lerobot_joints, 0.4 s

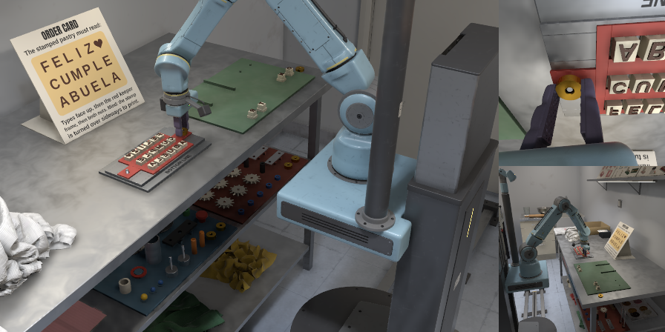R joints -9 36 14 110 -24 42 11, 509 162 888, -2 0 -100, -16 99 1, 25. Torso joints 503. Base. Camera -457 1304 1739, 46 -70 -55, -84 -54 -1
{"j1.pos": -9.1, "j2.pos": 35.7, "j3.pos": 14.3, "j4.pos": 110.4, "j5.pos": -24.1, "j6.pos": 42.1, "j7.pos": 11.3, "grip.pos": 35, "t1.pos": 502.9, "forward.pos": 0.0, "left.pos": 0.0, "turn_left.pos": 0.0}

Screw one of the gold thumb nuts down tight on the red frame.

{"j1.pos": -16.9, "j2.pos": 35.4, "j3.pos": 2.3, "j4.pos": 109.0, "j5.pos": -10.8, "j6.pos": 41.8, "j7.pos": 50.3, "grip.pos": 22, "t1.pos": 501.7, "forward.pos": 0.0, "left.pos": 0.0, "turn_left.pos": 0.0}
